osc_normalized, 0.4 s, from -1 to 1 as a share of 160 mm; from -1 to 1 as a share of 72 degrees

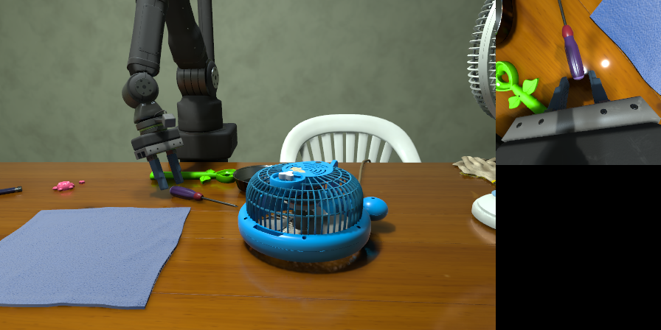R 423 12 34, 16 30 -94, 87 -49 -1, 39. Camera 1200 269 297, -96 -9 -27, -9 100 -2

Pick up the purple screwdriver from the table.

[0.021, 0.039, -0.109, 0.000, 0.000, 0.000, 0.29]
